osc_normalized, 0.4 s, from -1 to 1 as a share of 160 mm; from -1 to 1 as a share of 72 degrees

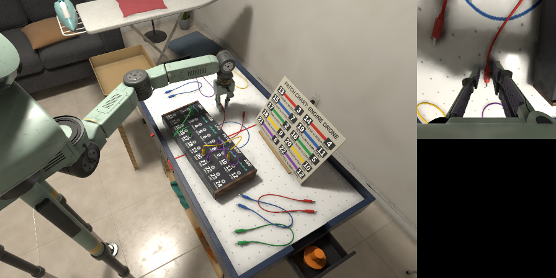R 886 -49 780, 0 0 -100, -88 48 0, 26. Base. Camera 151 -593 1660, 47 41 -78, 66 -75 0

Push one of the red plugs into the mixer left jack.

[0.000, -0.002, -0.007, 0.000, 0.000, 0.000, 0.73, 0.000, 0.000, 0.000]
